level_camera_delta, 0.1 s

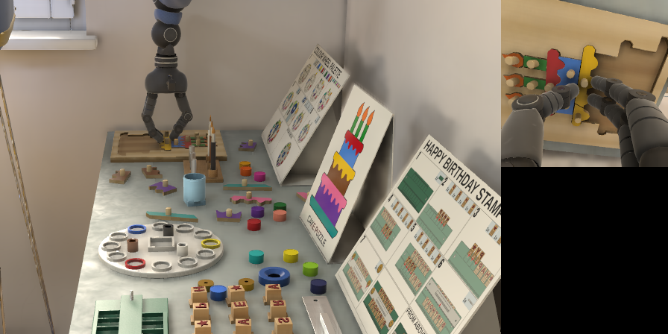R -212 607 2136, 0 100 -7, -97 -2 -22, 15, tips 0 -20 177, 15 19 179, -15 16 178. Camera 648, 1 31 95, 100 -2 0

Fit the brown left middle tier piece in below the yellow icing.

R500500500500500500502t500499500i500500499m500503500
